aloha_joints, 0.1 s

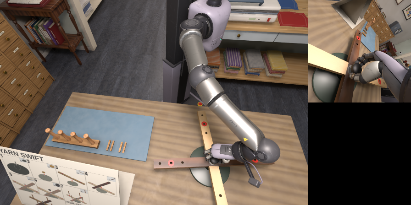R joints 93 44 72 41 -98 -112 143, 500 -444 98, 0 0 -100, -87 -50 0, 28, tips 14 18 104, 22 58 105, 5 60 105, -8 36 47. Torso joints 773. Base. Camera 507 -710 756, -46 33 -83, 63 77 -5
[1.631, 0.771, 1.263, 0.721, -1.713, -1.961, 2.494, 0.35, 0.014, 0.018, 0.104, 0.022, 0.058, 0.105, 0.005, 0.060, 0.105, -0.008, 0.036, 0.047, 0.773, 0.000, 0.000, 0.000]

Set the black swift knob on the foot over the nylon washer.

[1.687, 0.857, 1.195, 0.938, -1.753, -1.882, 2.411, 0.44, 0.013, 0.013, 0.104, 0.022, 0.063, 0.105, 0.005, 0.064, 0.105, -0.008, 0.036, 0.048, 0.777, 0.000, 0.000, 0.000]
